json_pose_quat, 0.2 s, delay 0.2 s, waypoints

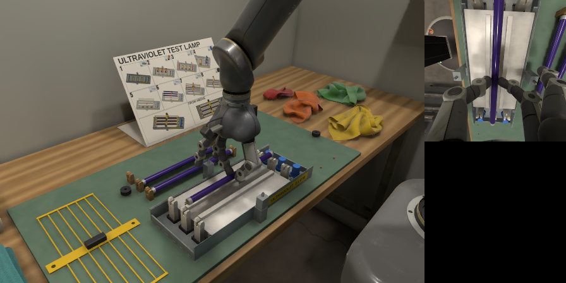R 492 -17 105, -2 0 -100, 100 -6 -2, 10, tips 0 -18 175, 30 95 176, 0 15 178, -30 94 176. Base. Camera 82 494 565, 60 -63 -50, -72 -69 1
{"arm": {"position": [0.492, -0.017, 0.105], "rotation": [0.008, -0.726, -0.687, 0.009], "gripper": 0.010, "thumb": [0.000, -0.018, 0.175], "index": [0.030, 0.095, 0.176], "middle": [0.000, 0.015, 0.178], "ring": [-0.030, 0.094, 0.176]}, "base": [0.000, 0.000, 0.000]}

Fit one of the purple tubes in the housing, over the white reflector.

{"arm": {"position": [0.492, -0.017, 0.101], "rotation": [0.007, -0.726, -0.687, 0.006], "gripper": 0.000, "thumb": [0.000, -0.011, 0.172], "middle": [0.000, 0.002, 0.173]}}
